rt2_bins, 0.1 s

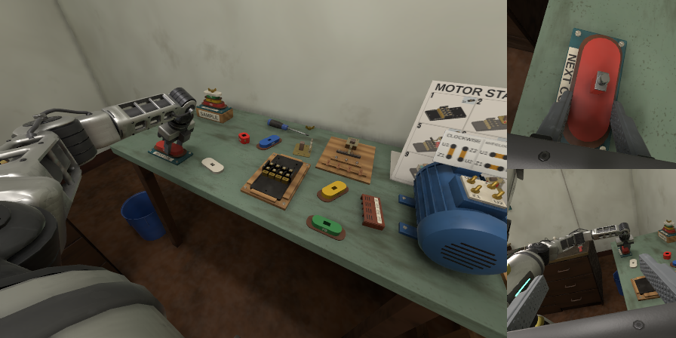R 352 -154 380, -10 99 -7, 99 10 -3, 110. L 452 611 36, -3 49 -87, 100 4 -1, 45. Base. Head 33 39. Camera 112 46 411, 65 42 -63, 54 -84 0

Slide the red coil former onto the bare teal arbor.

0 128 128 128 128 128 128 0 128 128 128 128 128 128 83 128 128 128 128 128
